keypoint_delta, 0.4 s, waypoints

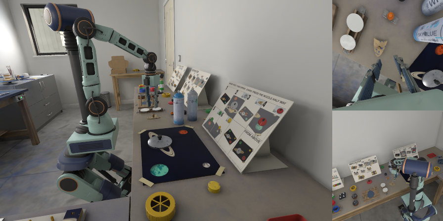R -98 320 1022, 0 100 1, 82 1 -57, 45. Base. Camera 1256, -1 34 94, 100 3 0

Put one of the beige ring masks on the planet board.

R492516538 B500500500
